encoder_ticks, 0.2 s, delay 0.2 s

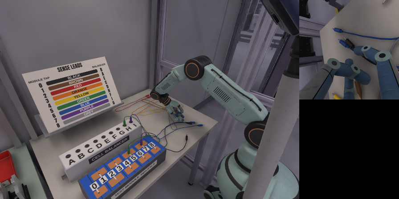R joints -1 51 82 -25 84 -20, 408 -101 56, -63 -43 -65, 55 36 -76, 28, tips 0 28 102, 16 10 146, -16 9 147. Torso joints 279. Base. Camera -48 664 742, 60 -59 -54, -68 -73 3
2041,2633,2976,1763,3002,1823,28,0,28,102,16,10,146,-16,9,147,279,0,0,2048

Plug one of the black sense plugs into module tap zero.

2043,2646,2968,1755,3007,1814,28,0,28,102,17,9,146,-16,9,146,279,0,0,2048
